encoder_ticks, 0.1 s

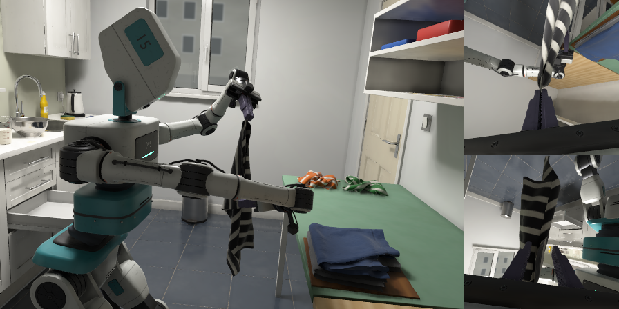R joints 89 5 -111 33 -5 99 -106, 479 48 952, -60 72 -34, -77 -64 0, 46. L joints 96 56 -50 100 125 -74 -171, 452 119 1231, 26 -84 -47, 81 46 -38, 2. Torso joints 286. Base. Camera 552 -1119 1353, -12 97 -20, 99 13 7
3060,2106,787,2418,1988,3169,841,46,3142,2687,1479,3182,3465,1203,97,2,286,0,0,2048

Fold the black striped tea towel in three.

3064,2121,789,2476,1985,3127,845,46,3142,2686,1479,3182,3466,1203,97,0,286,0,0,2048
